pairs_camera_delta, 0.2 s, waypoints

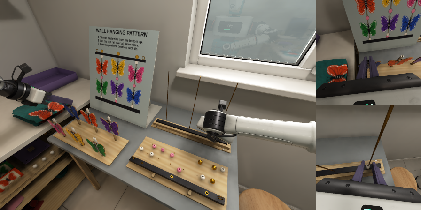R 272 142 604, 40 35 85, 77 38 -52, 28. L -432 -17 624, 30 18 94, 90 26 -34, 8. Base. Camera 1246, 0 -80 -60

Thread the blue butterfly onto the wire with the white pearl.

R: position x=-2 y=-1 z=-3 rotation rx=+0.1 ry=-0.1 rz=+0.0 | L: position x=+0 y=-3 z=-2 rotation rx=+0.1 ry=-0.1 rz=+0.0 grip=-8 | base forward=+0 left=+0 turn_left=+0.0
